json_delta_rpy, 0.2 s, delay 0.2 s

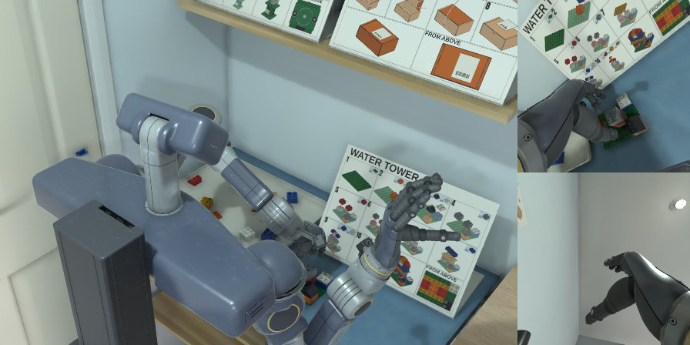R 294 -416 530, 53 -74 42, -13 41 90, 96, tips 15 -12 123, 21 106 124, 4 106 125, -13 107 122, -28 104 102. L 434 -53 94, 0 0 -100, -100 2 0, 50, tips 14 -8 126, 21 -89 127, 5 -55 111, -10 -40 66, -22 -39 60. Base. Camera -584 -744 1229, 62 53 -58, 65 -76 1

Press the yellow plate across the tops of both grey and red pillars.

{"left": {"grip": 0.74}}
